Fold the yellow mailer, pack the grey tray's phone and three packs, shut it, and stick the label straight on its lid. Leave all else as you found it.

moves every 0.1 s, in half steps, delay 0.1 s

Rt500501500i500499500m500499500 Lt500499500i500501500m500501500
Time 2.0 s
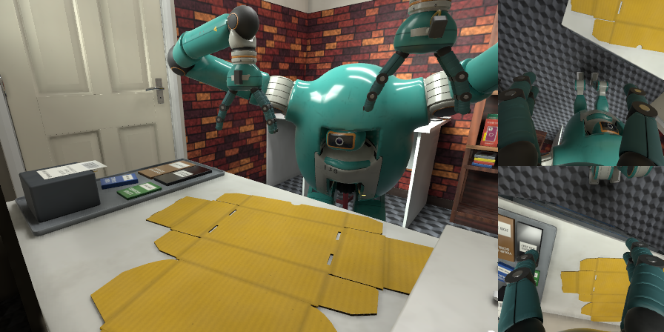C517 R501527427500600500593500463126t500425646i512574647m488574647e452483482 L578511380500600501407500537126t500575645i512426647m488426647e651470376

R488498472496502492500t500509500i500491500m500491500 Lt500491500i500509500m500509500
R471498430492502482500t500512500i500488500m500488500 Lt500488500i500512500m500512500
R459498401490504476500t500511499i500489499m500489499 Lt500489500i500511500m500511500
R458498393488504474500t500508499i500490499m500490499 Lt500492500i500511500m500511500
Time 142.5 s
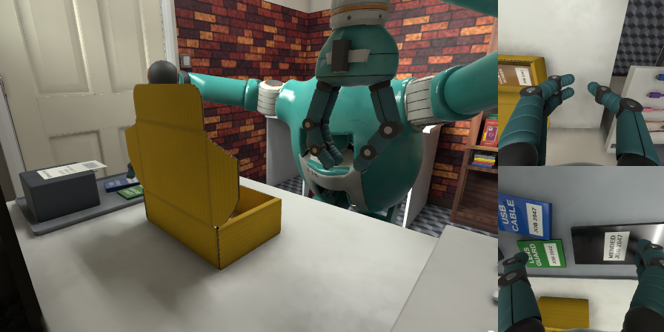C517 R448555422493599492570511570126t500413638i512585640m488585640e444502501 L533524336500600500571500430019t500519645i512482646m488482647e604489335

R472504522
R464502527
R464502529
R464502527
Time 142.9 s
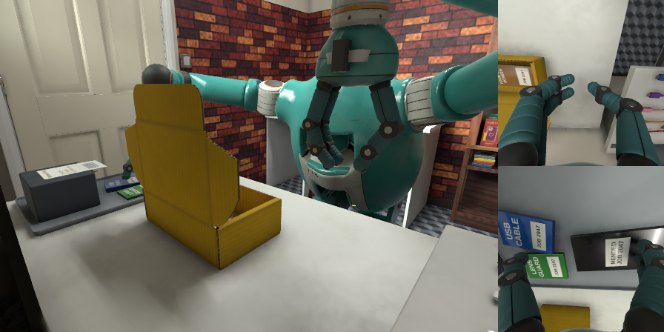C517 R443556426493599492571510570126t500413638i512586639m488586639e444502504 L533523336500600500571500430019t500519645i512482646m488482647e604489335

R464502527
R464502527m500498501
R464502527
R464502527
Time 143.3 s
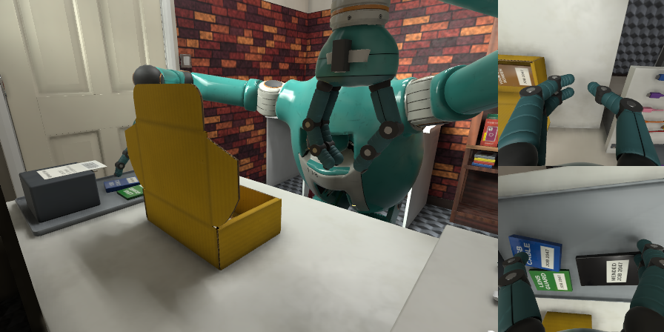C517 R435556432493599492571510570126t500414638i512586639m488587639e445502510 L533524336500600500571500430019t500519645i512482646m488482647e604489335

R466498525
R480486516
R494476506m500501500
R500472500
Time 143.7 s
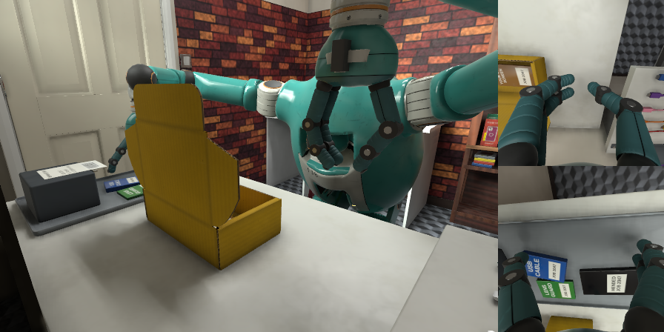C517 R430555436493599492570511570126t500414639i512586639m488585640e447501514 L533524336500600500571500430019t500519645i512482646m488482647e604489335

R500472500
R500482500
hold
hold
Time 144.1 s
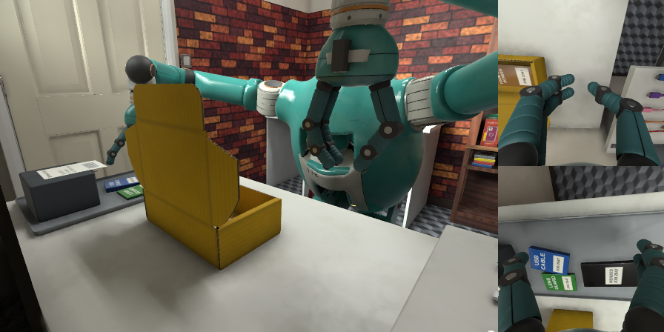C517 R430550436493599492570511570126t500414639i512586639m488586640e447500514 L533523336500600500571500430019t500519645i512482646m488482647e604489335

R516502500500534502500e502490500
R532502504500568502500
R538500507500582502500
R536502507500582502500
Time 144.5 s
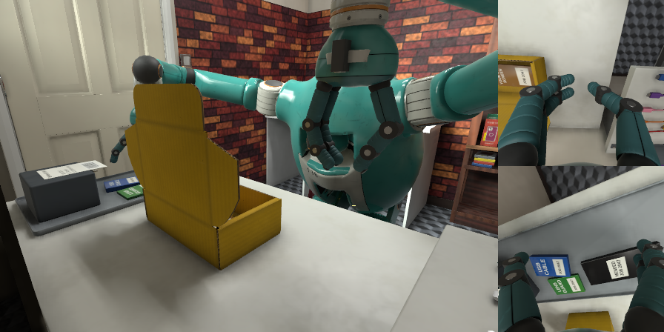C517 R434550437490599495589512544126t500414639i512586639m488586640e447498514 L533524336500600500571500430019t500519645i512482646m488482647e604489335

R536502505500582502500
R536502505500582502500
R536502507500582502500
R536502507500582502500
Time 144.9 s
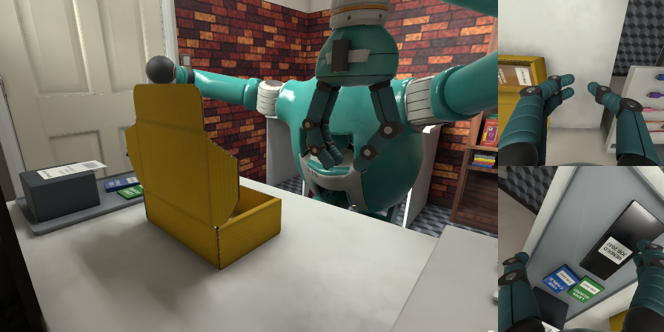C517 R442551438487599502598513485126t500414639i512586639m488586640e446499512 L533524336500600500571500430019t500519645i512482646m488482647e604489335

R534506505500576502500e498494484
R528512504500566502500
R518524502500540500500
R506534502
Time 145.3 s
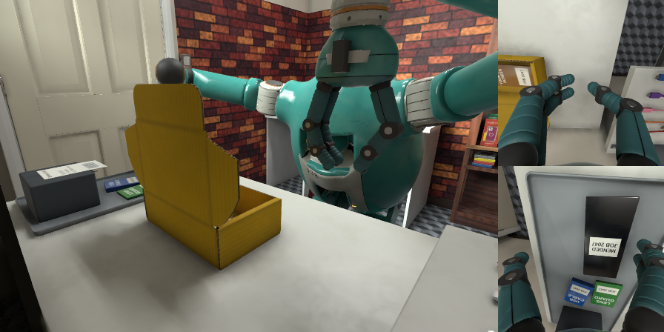C517 R449554440489599509577514437126t500414639i512586639m488586640e446499509 L533524336500600500571500430019t500519645i512482646m488482647e604489335

R500526500500502500500
hold
hold
hold
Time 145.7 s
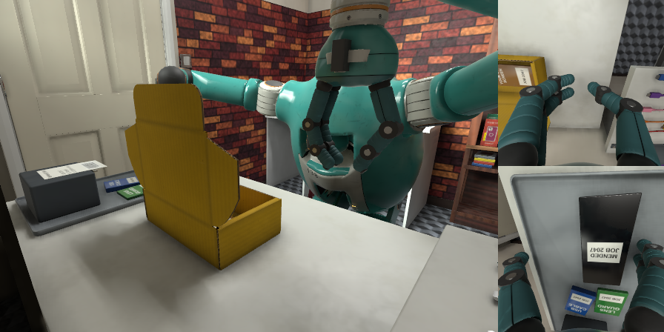C517 R449557440489599509576514437126t500414639i512586639m488586640e445500509 L533523336500600500571500430019t500519645i512482646m488482647e604489335

R484500514500502500500
R468500528500506500500
R459498533500506500500
R459498533500506500500m500499500
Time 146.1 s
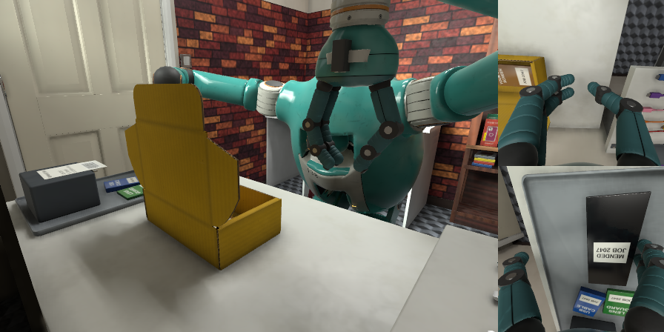C517 R444557443489599509574514435126t500414639i512586639m488586640e446499512 L533524336500600500571500430019t500519645i512482646m488482647e604489335

R461500533500506500500
R462500531500506500500
R461500533500506500500
R464494529500506500500
